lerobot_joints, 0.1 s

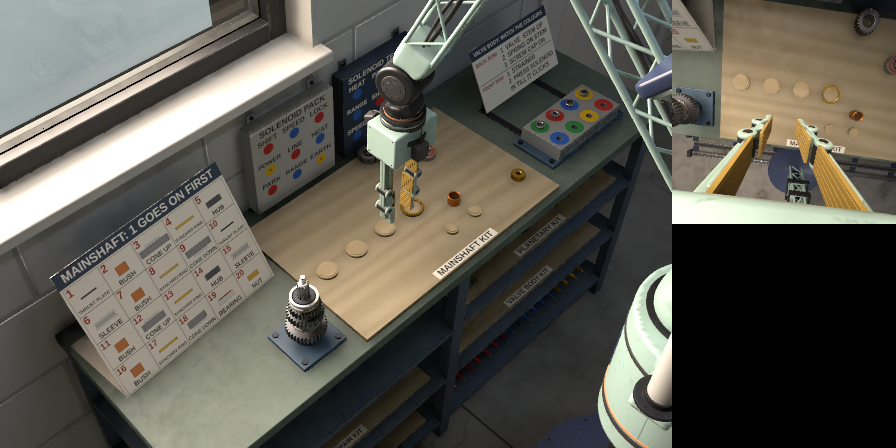R joints -16 33 122 2 25 14, 637 174 180, 0 2 -100, 0 -100 -2, 47. Torso joints 153. Camera -238 1136 1531, 50 -45 -74, -68 -73 -2
{"j1.pos": -15.5, "j2.pos": 32.7, "j3.pos": 122.0, "j4.pos": 2.2, "j5.pos": 25.2, "j6.pos": 13.7, "grip.pos": 27, "t1.pos": 153.4}

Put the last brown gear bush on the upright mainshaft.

{"j1.pos": -10.9, "j2.pos": 34.2, "j3.pos": 123.5, "j4.pos": -0.3, "j5.pos": 22.1, "j6.pos": 11.4, "grip.pos": 27, "t1.pos": 153.4}
